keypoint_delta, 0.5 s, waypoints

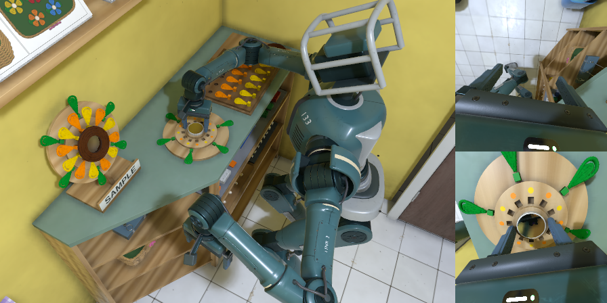R -90 993 911, -1 100 -1, -98 0 18, 66. L -27 905 399, 0 100 1, -80 0 60, 110. Base. Camera 1840, 2 78 63, 100 -3 0

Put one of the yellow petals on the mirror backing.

R513483510453500505546501495 L500500500 B500500500
